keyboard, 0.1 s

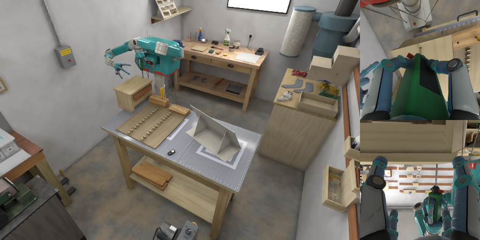R -528 896 1834, 83 29 -48, 54 -67 52, 126, tips 0 -73 123, 73 0 123, 0 73 124, -73 0 123. L -364 813 1809, 1 100 1, 100 -1 -2, 36, tips 0 24 121, 25 0 121, 0 -25 121, -24 0 121. Base. Camera 2123, 0 63 77, 100 0 0

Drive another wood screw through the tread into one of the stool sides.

L> f2 w1 x15
